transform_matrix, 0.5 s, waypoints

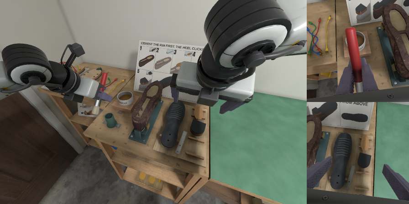R 405 -174 1028, 45 -22 -87, -44 -90 0, 128. L 531 143 969, 54 -25 -80, -42 -91 0, 16. Base. Head -6 43. Camera 153 -8 1283, 73 -7 -68, -10 -100 0
right matrix: 0.776 -0.444 0.447 0.405 -0.383 -0.896 -0.225 -0.174 0.500 0.003 -0.866 1.028; gripper: 0.128
left matrix: 0.729 -0.424 0.537 0.531 -0.339 -0.906 -0.254 0.143 0.594 0.004 -0.804 0.969; gripper: 0.016
base: 0.000 0.000 0.000
head: -0.099 0.750

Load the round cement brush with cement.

right matrix: 0.776 -0.445 0.447 0.405 -0.383 -0.896 -0.225 -0.174 0.500 0.003 -0.866 1.028
left matrix: 0.481 -0.462 0.745 0.543 -0.241 -0.887 -0.394 0.137 0.843 0.010 -0.538 0.960; gripper: 0.000
